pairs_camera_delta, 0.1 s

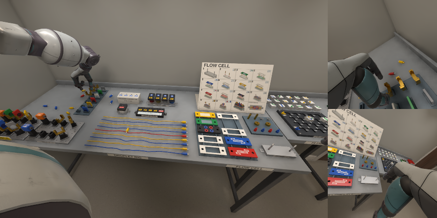R 480 140 358, 0 77 64, 59 -52 62, 119, tips 21 -14 152, 30 130 154, 6 130 155. L -540 -147 894, 0 76 64, 100 1 -2, 30, tips 21 -23 153, 22 -93 154, 8 -54 93. Base. Head 36 40. Camera 560, 0 -77 -64

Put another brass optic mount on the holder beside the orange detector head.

R: position x=+0 y=+0 z=+0 thumb thumb_x=+0 thumb_y=+0 thumb_z=+0 | L: position x=+0 y=+4 z=+3 rotation rx=+0.0 ry=+0.0 rz=+0.1 thumb thumb_x=+0 thumb_y=+0 thumb_z=+0 index index_x=+0 index_y=+0 index_z=+0 middle middle_x=+0 middle_y=+0 middle_z=+0 | base forward=+0 left=+0 turn_left=+0.0
